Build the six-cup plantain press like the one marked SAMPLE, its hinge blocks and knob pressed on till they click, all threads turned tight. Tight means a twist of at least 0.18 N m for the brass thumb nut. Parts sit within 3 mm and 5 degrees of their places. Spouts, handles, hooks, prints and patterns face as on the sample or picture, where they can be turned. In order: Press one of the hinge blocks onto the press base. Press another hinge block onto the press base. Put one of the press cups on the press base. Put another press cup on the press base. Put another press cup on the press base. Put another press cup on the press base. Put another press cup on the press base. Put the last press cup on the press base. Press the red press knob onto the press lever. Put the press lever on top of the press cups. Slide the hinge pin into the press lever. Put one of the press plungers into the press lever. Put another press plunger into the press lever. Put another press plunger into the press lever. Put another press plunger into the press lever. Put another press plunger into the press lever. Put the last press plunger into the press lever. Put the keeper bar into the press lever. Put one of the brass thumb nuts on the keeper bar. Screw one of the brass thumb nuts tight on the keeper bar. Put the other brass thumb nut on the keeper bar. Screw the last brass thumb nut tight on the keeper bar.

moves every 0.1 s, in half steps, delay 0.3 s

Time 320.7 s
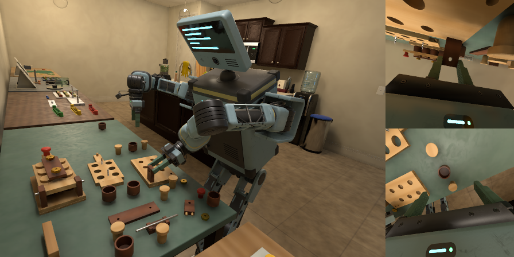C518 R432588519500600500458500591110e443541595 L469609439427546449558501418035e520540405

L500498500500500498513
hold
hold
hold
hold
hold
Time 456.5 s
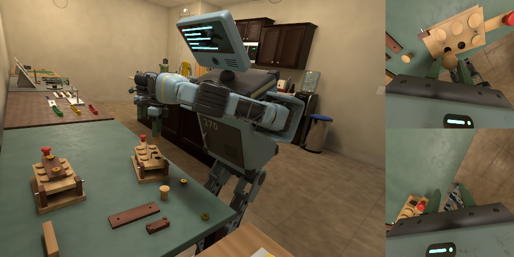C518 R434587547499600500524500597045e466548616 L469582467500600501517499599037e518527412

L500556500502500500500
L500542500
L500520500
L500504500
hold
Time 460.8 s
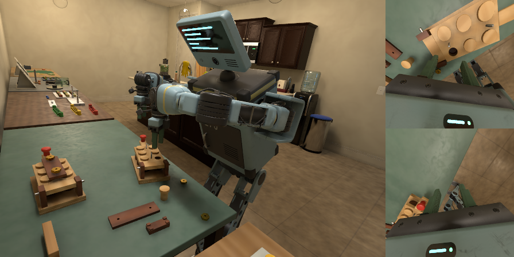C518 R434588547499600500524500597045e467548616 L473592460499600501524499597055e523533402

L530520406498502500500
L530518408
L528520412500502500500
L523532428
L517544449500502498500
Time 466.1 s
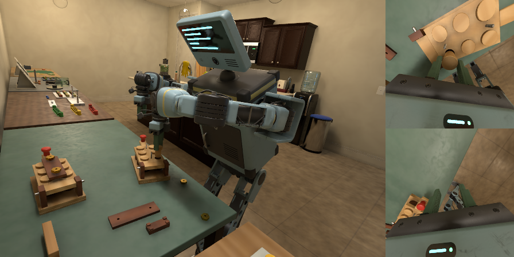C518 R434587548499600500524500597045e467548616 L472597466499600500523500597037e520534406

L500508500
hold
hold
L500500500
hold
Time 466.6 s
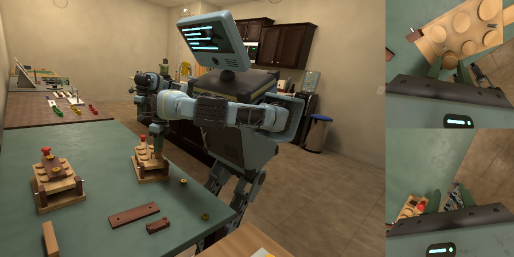C518 R434587547499600500524500597045e467548616 L472600466499600500523500597037e520536406

L500502500
L500514500
L500526500
L500532500
L500530500
L500524500
L500516500
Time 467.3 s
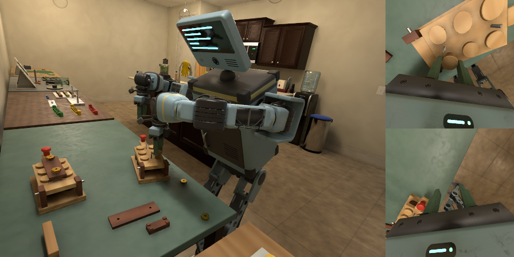C518 R434587547499600500524500597045e467548616 L472604466499600500523500597037e519538406

L500508500
L500502500500500500510
L500500500500500500508
hold
hold
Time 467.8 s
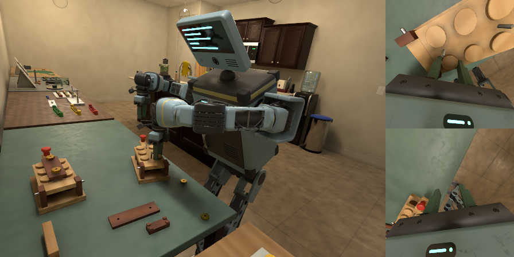C518 R434587547499600500524500597045e467548616 L472608466499600500523500597037e519541406

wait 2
L500478500
L500454500
L500440500
L500436500
L501436494500498500500
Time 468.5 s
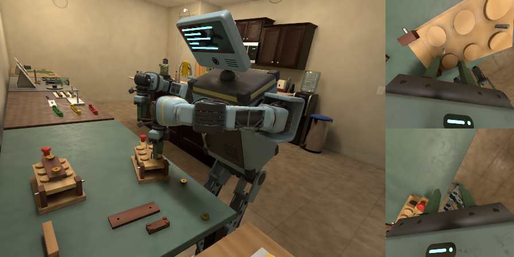C518 R434587547499600500524500597045e467548616 L472605466499600500523500597045e519540406

L497440484500494500525
L496468455500484500500
L494500427500474500500
L492522409500470500500e535504451
L491532403500468500500
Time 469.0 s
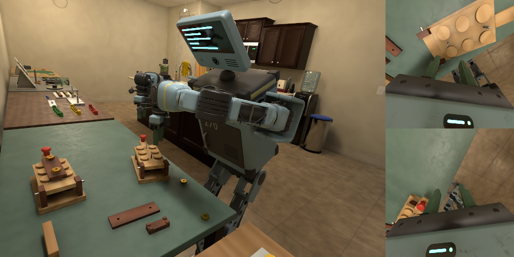C518 R434587548499600500524500597045e467548616 L472588463499600500519500598053e521531405

L491534403500466500500
L491536403500466500500
L491536403500466500500
L491536403500466500500
L490536405500466500500
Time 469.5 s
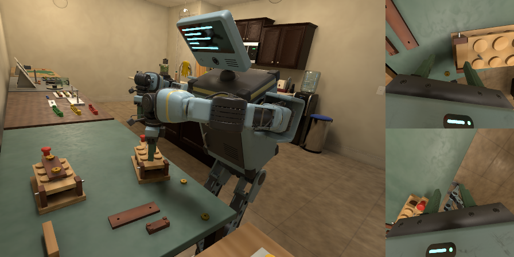C518 R434587547499600500524500597045e467548616 L470594440499600500492500600070e530533393

L491536403500466500500
L493536403500468500500
L492534407498468500500
L493540419498472500500
L494544435500478500500
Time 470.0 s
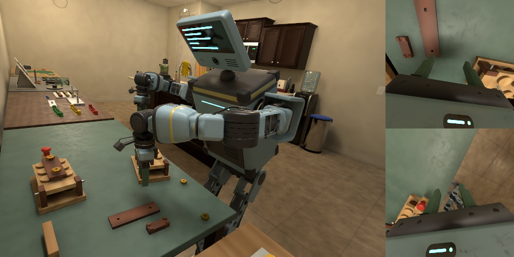C518 R434587548499600500524500597045e467548616 L468604413499600501460499592070e539539384

L495544461500486500500
L497538486
L498522498
hold
L500500500
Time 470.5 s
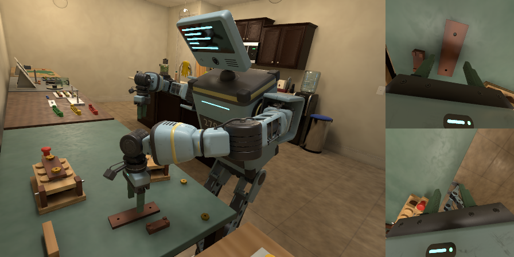C518 R434587547499600500524500597045e467548616 L467615393500600501440499580070e541546382

hold
L500504500
L500516500
L500530500
L502536500
L500532500
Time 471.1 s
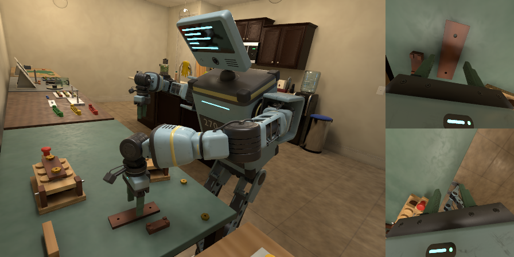C518 R434587547499600500524500597045e467548616 L466619393499600500440499580070e541548382

L500518502
hold
hold
L500500498500500500460
L500500498500500500460
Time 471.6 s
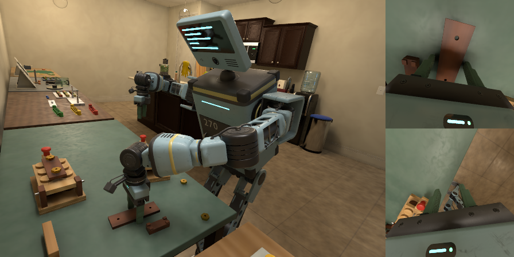C518 R434587547499600500524500597045e467548616 L466626393500600500440499580070e540552383

L500500500500500500460
L500500502500500500460
L500500500500500500490
L500500500500500500490
L500500500500500500490
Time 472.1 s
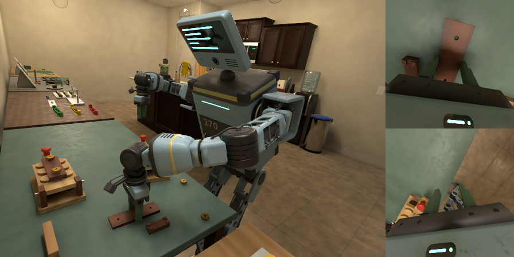C518 R434587547499600500524500597045e467548616 L466626393500600500440499580051e540552383

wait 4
L500478500
L500454500
L500438500
L500434502500502500500
L499434512500508500500e502458498
L498440528500516500500
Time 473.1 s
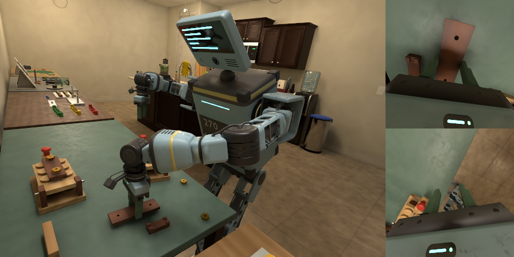C518 R434587547499600500524500597045e467548616 L466621393499600500440499580051e541550382

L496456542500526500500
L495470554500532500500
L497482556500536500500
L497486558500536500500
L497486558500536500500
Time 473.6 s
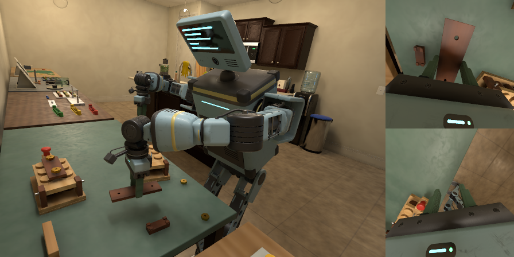C518 R434587547499600500524500597045e466548616 L466605399499600500450499587051e541540382

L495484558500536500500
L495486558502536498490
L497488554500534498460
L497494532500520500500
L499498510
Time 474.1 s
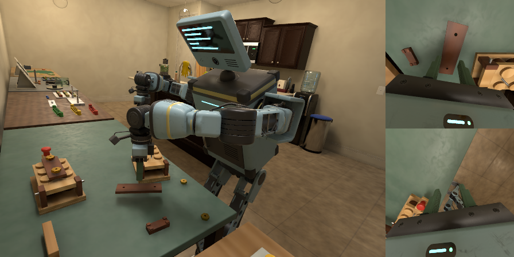C518 R434587547499600500524500597045e466548616 L465601415499600500483500599041e536538386

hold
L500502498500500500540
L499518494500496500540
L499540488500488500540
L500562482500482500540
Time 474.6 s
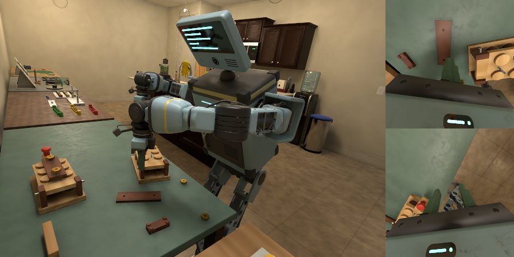C518 R434587548499600500524500597045e466548616 L464599422499600500499500600000e533537389

L500574476500478500540
L502568478500480500529
L501550484500486500500
L501526492
L500508498500498502500
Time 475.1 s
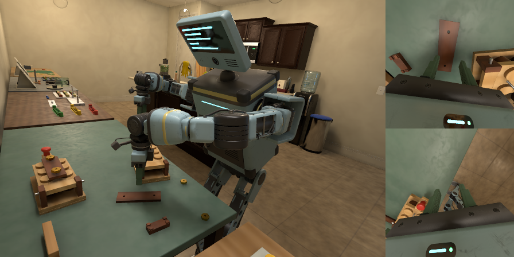C518 R434587547499600500524500597045e467548616 L464609419500600500489500599048e533544388

hold
L500500500
hold
L498514500
L500530500
